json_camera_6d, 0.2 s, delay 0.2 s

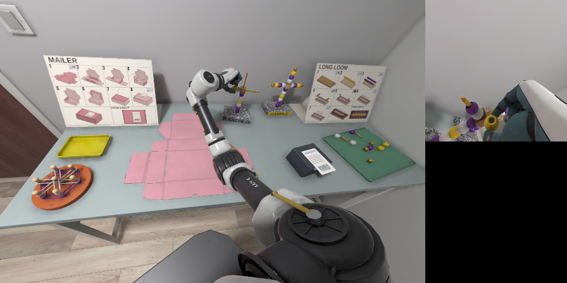R 104 -254 680, 59 27 76, 32 -94 9, 10, tips 15 28 124, 15 64 125, 6 43 71, -10 41 64, -21 39 58. Base. Head -35 41. Camera 534, 9 -66 -75
{"arm": {"position": [0.104, -0.254, 0.680], "rotation": [-0.747, -0.187, 0.638, 0.315, -0.944, 0.092], "gripper": 0.010, "thumb": [0.015, 0.028, 0.124], "index": [0.015, 0.064, 0.125], "middle": [0.006, 0.043, 0.071], "ring": [-0.010, 0.041, 0.064], "little": [-0.021, 0.039, 0.058]}, "base": [0.000, 0.000, 0.000], "head": [-0.619, 0.721]}

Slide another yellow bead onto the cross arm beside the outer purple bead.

{"arm": {"position": [0.050, -0.276, 0.701], "rotation": [-0.610, -0.078, 0.788, 0.177, -0.983, 0.039], "gripper": 0.000, "thumb": [0.016, 0.035, 0.122], "index": [0.016, 0.057, 0.123], "middle": [0.006, 0.043, 0.069], "ring": [-0.010, 0.041, 0.061], "little": [-0.020, 0.039, 0.055]}, "base": [0.000, 0.000, 0.000], "head": [-0.621, 0.722]}
